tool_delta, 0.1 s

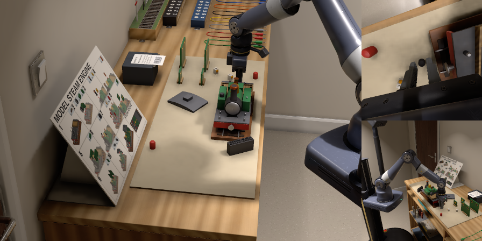R 202 1028 1850, 0 100 0, -15 0 -99, 22. Base. Camera 1904, 0 54 84, 100 0 0

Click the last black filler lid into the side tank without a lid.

R501500505500500500500 B500500500
